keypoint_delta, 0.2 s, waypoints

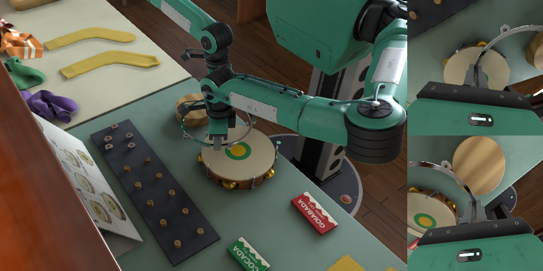R 28 783 957, 0 100 -1, 0 1 100, 8. L 27 785 751, -1 100 1, 1 -1 100, 8. Base. Camera 877, -1 71 71, 100 1 0

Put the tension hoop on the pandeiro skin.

R532499459500499504501499495 L531499450502500493502500502 B500500500
